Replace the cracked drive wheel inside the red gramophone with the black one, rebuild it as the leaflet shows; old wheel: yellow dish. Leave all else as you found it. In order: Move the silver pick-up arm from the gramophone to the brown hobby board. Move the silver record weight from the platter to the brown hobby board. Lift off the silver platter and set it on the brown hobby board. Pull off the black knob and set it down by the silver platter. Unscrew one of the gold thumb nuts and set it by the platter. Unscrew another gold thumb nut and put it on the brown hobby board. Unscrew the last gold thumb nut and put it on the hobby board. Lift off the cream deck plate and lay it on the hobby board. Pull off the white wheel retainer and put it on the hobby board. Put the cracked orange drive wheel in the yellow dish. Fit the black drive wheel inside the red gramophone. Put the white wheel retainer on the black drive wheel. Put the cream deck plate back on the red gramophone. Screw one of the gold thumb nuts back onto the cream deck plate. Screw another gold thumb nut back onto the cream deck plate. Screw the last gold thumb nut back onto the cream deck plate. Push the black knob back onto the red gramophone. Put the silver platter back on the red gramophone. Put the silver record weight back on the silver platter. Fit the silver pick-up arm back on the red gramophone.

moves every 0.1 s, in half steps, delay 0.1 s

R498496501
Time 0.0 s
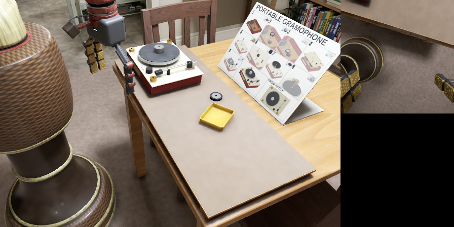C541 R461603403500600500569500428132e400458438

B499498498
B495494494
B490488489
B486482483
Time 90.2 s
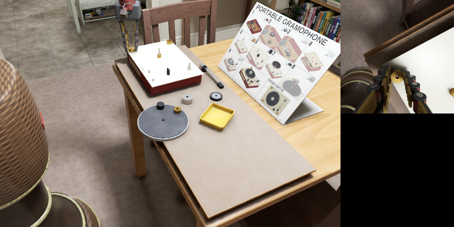C541 R458636515499600501600500509023e412491459

R501496496499380498500
R501496498499380498500
R501496498499380498500
R501496498502380499500
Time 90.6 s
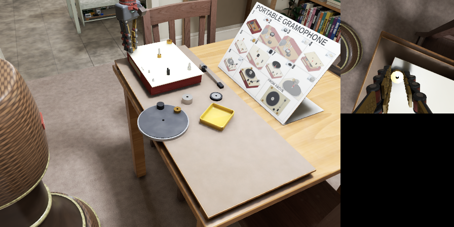C541 R458636515500600500546500589023e412491459

R501496498502380499500
R501496498501380498500
R499496498501386498510
R499496498501428498508
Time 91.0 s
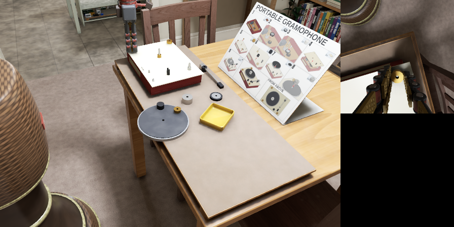C541 R458636516499600500471500596023e412491459

R499496498499474498500
R499496498500496500500
hold
hold
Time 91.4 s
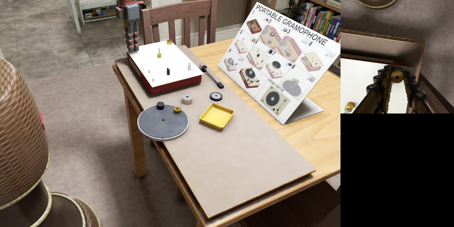C541 R458636516500600500442500582023e412491459

hold
hold
hold
hold
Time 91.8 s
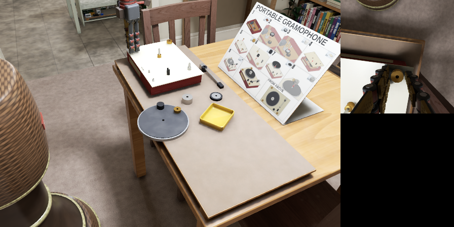C541 R458636516500600500442500582031e412491459

hold
hold
R499496496500548500500
R501496496500598500500
R501496496500620500500
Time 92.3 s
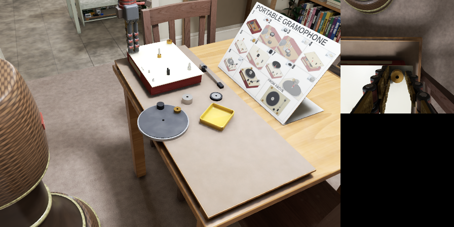C541 R458636516500600500463500593031e412491459

R499496498500620500500
R499496498500620500500
R499496496500620500500
R499496496498620501500
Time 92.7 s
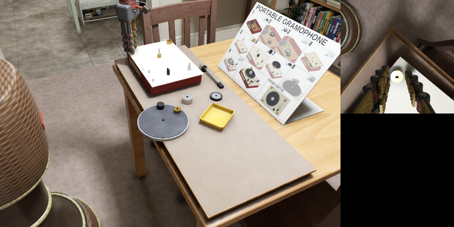C541 R458636515500600501549500587031e412491459

R499498496498620501500
R499498498500620500500
R499496496500620500500
R499494496500620500500
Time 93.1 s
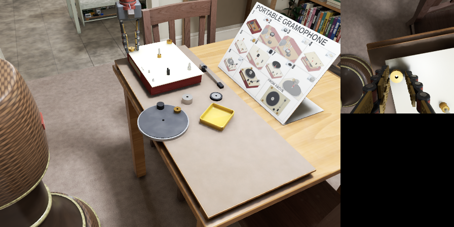C541 R458636515500600500598500518031e412491459

R497496497500620500500
R497498497500620500500
R497496497498620501500
R499496498500620500500
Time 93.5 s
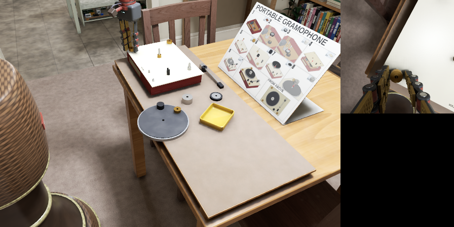C541 R458636515500600500576500435031e412491459

R499496498500620500500
R497496497500622500500
R498496499500622500500
R498496499500620500500
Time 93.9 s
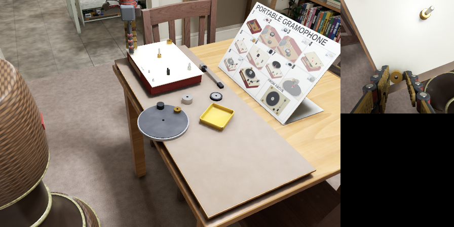C541 R458636515500600500486500401031e412491459

R498496499500620500500
R499496498500620500500
R499496498500620500500
R499496498500620500500
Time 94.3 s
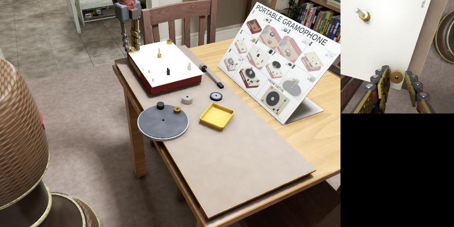C541 R458636515500600500421500439031e412491459

R499496498500620500500
R499496498500620500500
R499496498500612500488
R499496498500570500500
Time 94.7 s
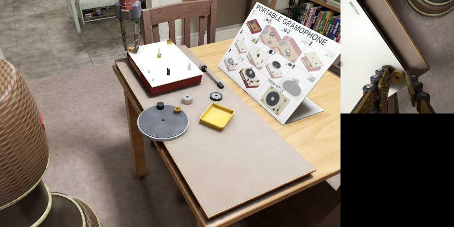C541 R458636515499600500402500522031e412491459

R499496498499526498500
hold
R498496499
hold
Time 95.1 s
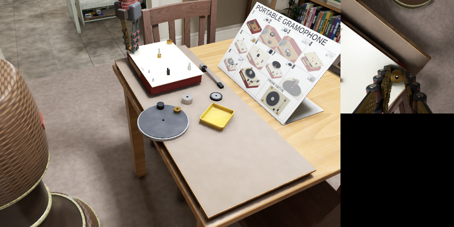C541 R457636516500600500409500542023e412491459

R501496498502492499500
R499496496502450499495
R499496496500406500500
R499496496500384500500
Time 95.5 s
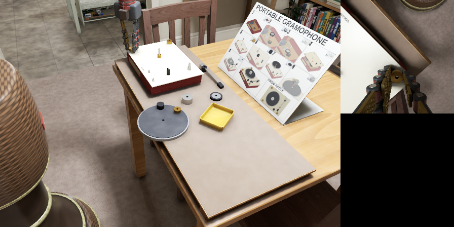C541 R457636516500600500400500508023e412491459

R499496496500380500500
R499496496500380500500
R499496496500380500500
R499496496500380500500
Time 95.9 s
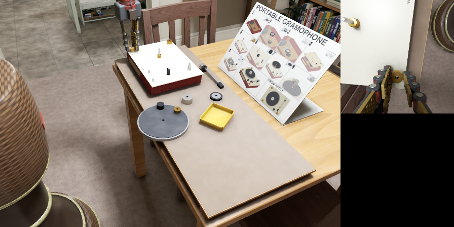C541 R457636515500600500423500436023e412491459

R499496496500380500500
R499496496500380500500
R501496496500380500500
R500496494500380500500
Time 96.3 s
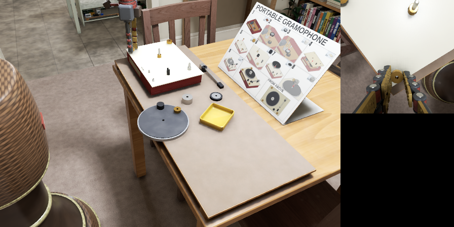C541 R458636515500600500500500400023e412491459

R500496494500380500500
R501496496500378500500
R501496496500378500500
R501496496500380500500
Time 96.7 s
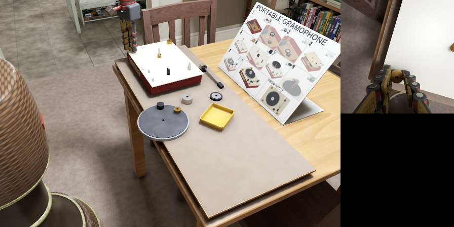C541 R458636515500600500578500437023e412491459

R501496496500380500500
R501496496500380500500
R501496496500380500500
R501496496500380500500
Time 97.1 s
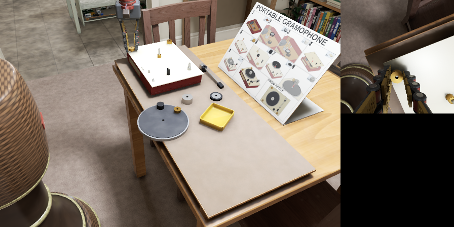C541 R458636516500600501595500531023e412491459

R501496496500380500500
R501496496499380498500
R501496496499380498500
R501496496500378500500
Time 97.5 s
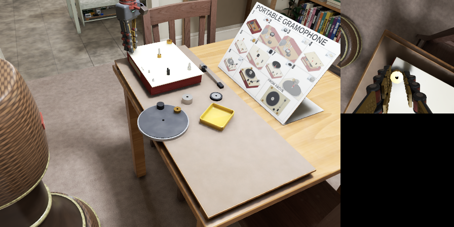C541 R458636516500600500536500593023e412491459

R501496496502378499500
R501496496501380498500
R501496496501388498510
R501496496499428498508
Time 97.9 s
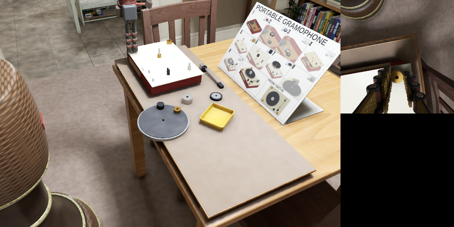C541 R458636516500600500452500588023e412491459

hold
R501496496500496500500
hold
hold
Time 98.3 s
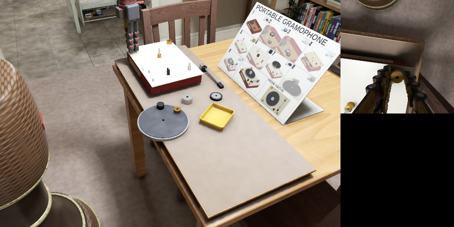C541 R458636515499600500442500581027e412491459

hold
hold
hold
R499496498500546500500
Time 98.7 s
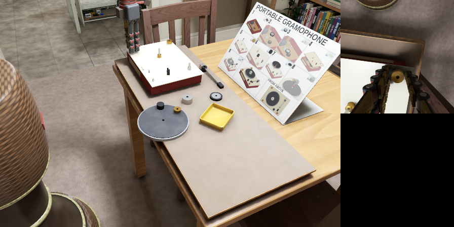C541 R458636515500600500442500582031e412491459

R499496498500590500500
R501496498500610500500
R501496496500610500500
R499496496499610498500
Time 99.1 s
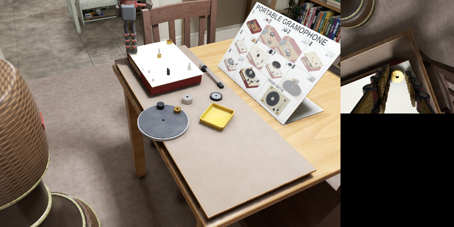C541 R458636515500600500501500600031e412491459

R499496496499610498500
R499496498500610500500
R499496496500612500500
R499498496500612500500
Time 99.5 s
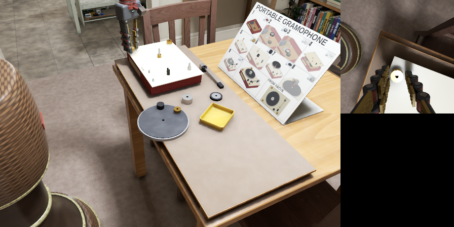C541 R458636515500600500573500568031e412491459

R497496497500610500500
R499496496500610500500
R499496498500610500500
R499496498500610500500
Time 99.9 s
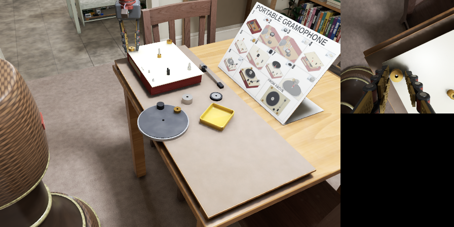C541 R458636515500600500600500493031e412491459

R497496497500610500500
R497496497500610500500
R497496497500610500500
R498496499500610500500
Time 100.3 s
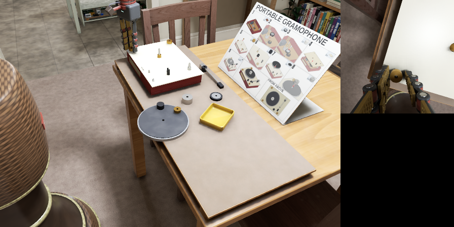C541 R458636515500600500564500423031e412491459

R498496499500604500488
R499496498500566500500
R499496496502524499500
hold
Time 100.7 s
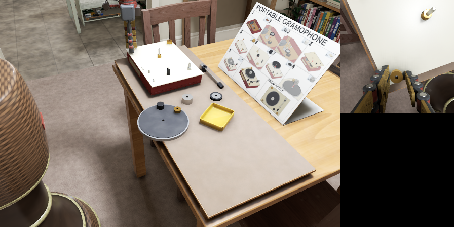C541 R458636515500600500509500400026e411491459

R499496496
hold
R498496494498492501500
R498496494498454501495
